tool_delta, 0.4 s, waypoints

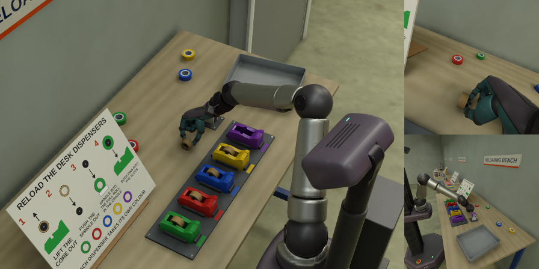R -38 1416 1359, -17 94 -30, -87 1 50, 10, tips 15 29 124, 15 65 125, 6 44 70, -10 40 62, -22 40 56. Base. Camera 1440, 0 72 70, 100 0 0

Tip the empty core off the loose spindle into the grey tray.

R501500496499503500490t501507498i500495499m500501496r499501498l500501498 B500500500
